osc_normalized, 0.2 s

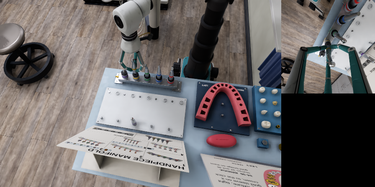R 421 -344 112, 5 0 -100, 100 2 5, 14, tips 0 -11 199, 12 7 199, -13 8 199. Base. Camera 905 -147 868, -42 -17 -89, -22 97 -8

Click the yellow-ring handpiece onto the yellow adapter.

[0.000, 0.002, -0.003, 0.000, 0.000, 0.000, 0.99, 0.000, 0.000, 0.000, 0.000, 0.000, 0.000, 0.000, 0.000, 0.000, 0.000, 0.000, 0.000]
